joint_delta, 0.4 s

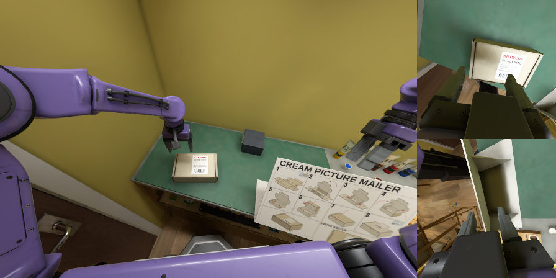R joints 170 20 -40 100 29 -108 -68, 306 -479 1153, -34 37 -87, 81 -36 -47, 44. L joints 142 2 28 99 -8 -59 49, 492 82 1031, 0 0 -100, -8 -100 0, 80. Torso joints 806. Base. Head -5 50. Camera 127 -6 1517, 64 -6 -77, -9 -100 0

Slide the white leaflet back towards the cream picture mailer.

R463463439583573551370500 L499501499500499501499500 B500500500
